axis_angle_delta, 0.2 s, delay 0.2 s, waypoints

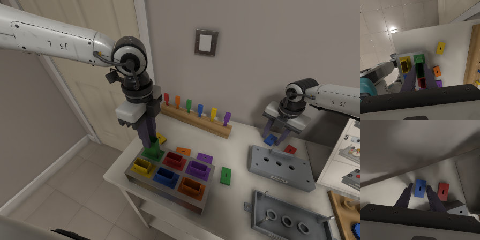R 644 -238 16, 15 -10 -98, -55 -83 0, 46. L 403 198 137, 0 0 -100, 99 -11 0, 24. Base. Camera 149 23 502, 70 21 -69, 28 -96 0

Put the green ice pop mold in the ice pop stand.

right position: 0.0 0.0 0.0
left position: 0.0 0.0 -1.5; rotation: -0.03 -0.52 -0.85 0.2; gripper: 2.0
base: 0.0 0.0 0.0
